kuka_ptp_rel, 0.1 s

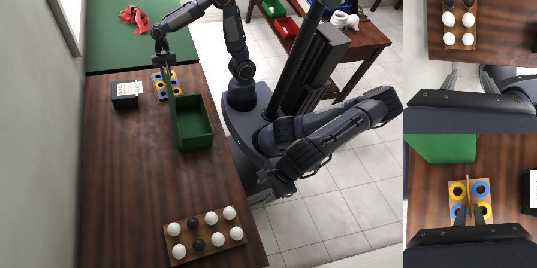R joints 9 15 -16 100 10 67 -115, 407 -311 62, 3 42 -91, 100 -8 0, 17. L joints -18 -20 -30 105 -25 77 -21, 301 396 183, 21 -4 -98, -16 -99 0, 57. Torso joints 353. Camera 636 579 944, -25 -50 -83, -92 38 5

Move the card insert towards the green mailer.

R: PTP_REL {A1 0.04, A2 0.07, A3 -0.01, A4 0.08, A5 0.03, A6 -0.13, A7 -0.08}
R: GRIP(11.3)
